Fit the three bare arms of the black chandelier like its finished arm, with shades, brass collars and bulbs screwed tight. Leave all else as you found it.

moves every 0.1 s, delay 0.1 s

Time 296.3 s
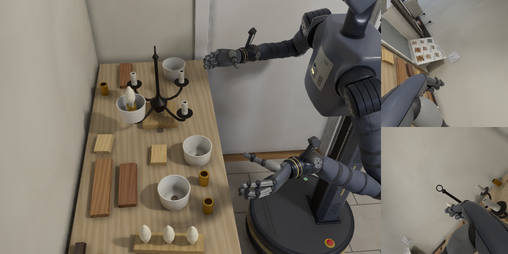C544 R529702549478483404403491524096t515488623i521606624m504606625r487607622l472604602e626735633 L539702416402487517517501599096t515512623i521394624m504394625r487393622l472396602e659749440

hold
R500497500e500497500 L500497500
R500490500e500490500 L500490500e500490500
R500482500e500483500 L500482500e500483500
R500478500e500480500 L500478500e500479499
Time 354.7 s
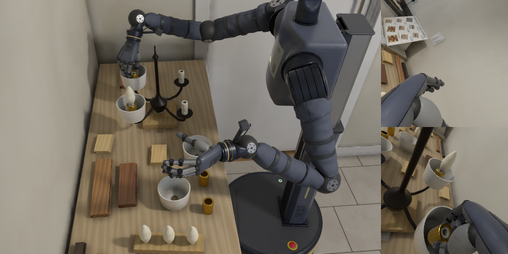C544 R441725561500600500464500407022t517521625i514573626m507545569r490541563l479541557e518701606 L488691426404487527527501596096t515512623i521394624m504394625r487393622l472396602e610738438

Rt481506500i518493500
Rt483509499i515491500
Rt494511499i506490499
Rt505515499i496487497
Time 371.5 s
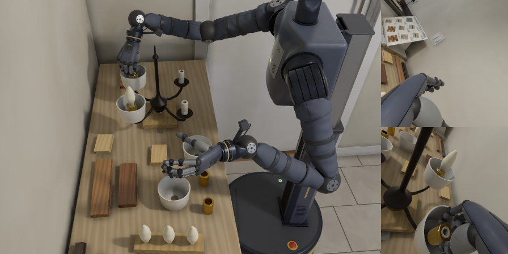C544 R441725561500600500464500407014t505526625i524566626m507545569r490541563l479541557e518701606 L488691426404487527527501596096t515512623i521394624m504394625r487393622l472396602e610738438

hold
Rt514520494
Rt509514497i498489497
Rt509502499i497500499
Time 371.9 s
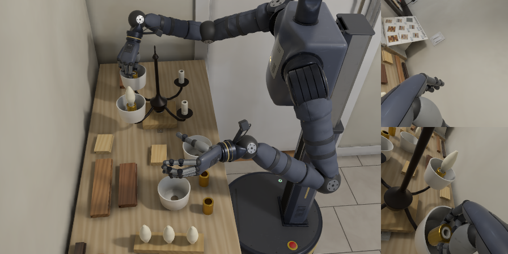C544 R441726560500600500465500406017t508525624i518567625m507545569r490541563l479541557e518701606 L488691426404487526527501596096t515512623i521394624m504394625r487393622l472396602e610738438

Rt509496500i497506500
Rt508496500
Rt502497500
Ri501501500
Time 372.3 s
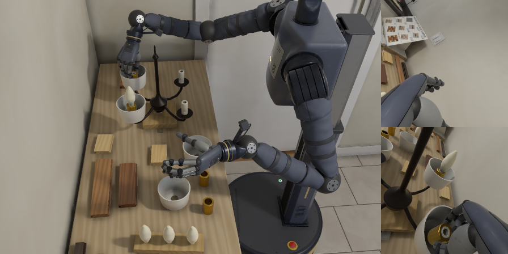C544 R441725561500600500464500407023t517521624i515573625m507545569r490541563l479541557e518701606 L488691426404487527527501596096t515512623i521394624m504394625r487393622l472396602e610738438

Rt498499500
Rt500501500i499500500
Rt499500500i499500500m500499503r500500501l500500501
Rm499499505r500499503l500499503
Ri501500500m499500502r500499503
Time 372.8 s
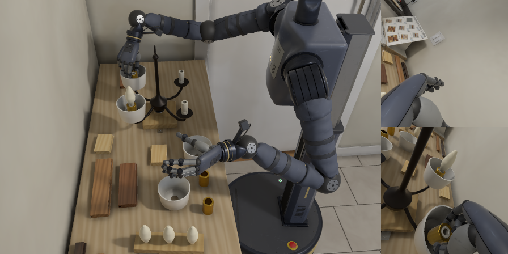C544 R441725561500600500464500407023t515520624i514573625m507544572r490541564l479540558e518701606 L488691426404487527527501596096t515512623i521394624m504394625r487393622l472396602e610738438

R500496500t500494500i501506500m500500502r500500502l500499502
R500488500t500494500m500500502r500500501
R501477500m500500502
R502468500m500500501
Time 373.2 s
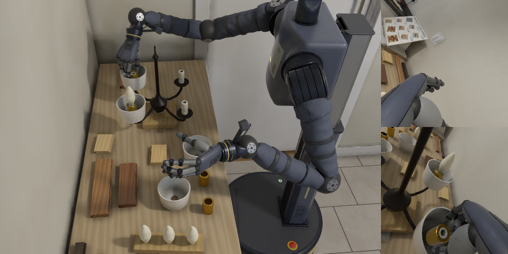C544 R441720561500600500464500407031t515515624i515579626m506544574r490540566l479539560e517699606 L488691426404487527527501596096t515512623i521394624m504394625r487393622l472396602e610738438

R510468502498502500500
R523476505493506500500
R536485508489509499500
R545491511487510499500
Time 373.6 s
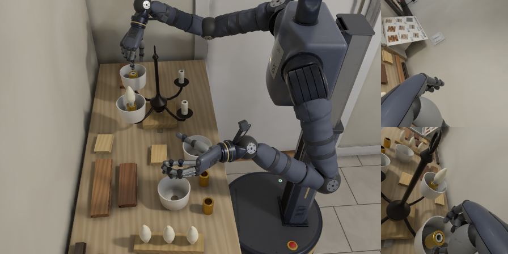C544 R450709562499600491457491410032t515514624i515579626m506544574r490540566l479539560e523702613 L488691426404487527527501596096t515512623i521394624m504394625r487393622l472396602e610738438

R548496513486511500500
R548501515485512499500
R546506519485512499500
R544512524486511500500
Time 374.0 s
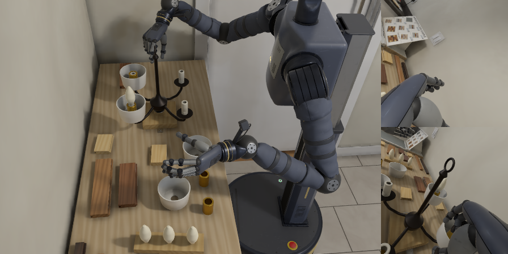C544 R471709569496595470442473423032t515514624i515579626m506544574r490540566l479539560e544715626 L488691426405487527527501596096t515512623i521394624m504394625r487393622l472396602e610738438

R541516528490512503500
R539518529496514506500e572520513
R537521529500515508500e575519504
R535524530501515509500e577518493
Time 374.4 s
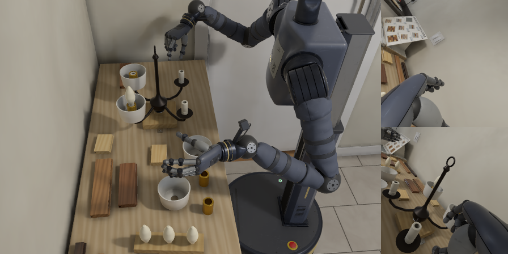C544 R488716581480591464430461440032t515514624i515579626m506544574r490540566l479539560e576725632 L488691426405487527527501596096t515512623i521394624m504394625r487393622l472396602e610738438

R534525532501515509500
R532526534501515509500
R528525532501514508500
R524523528501512507500
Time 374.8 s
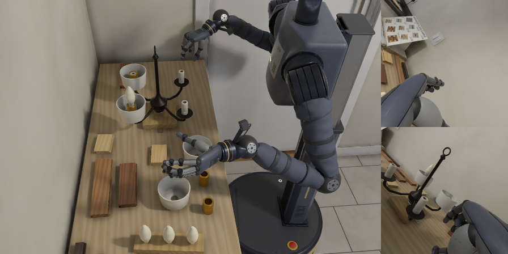C544 R501726596460587472425451456032t515514624i515579626m506544574r490540566l479539560e607730622 L489691426405487527527501596096t515512623i521394624m504394625r487393622l472396602e610738438

R518519522501509505500
R513514516501507503500
R508509510501504502500
R503504505500502501500
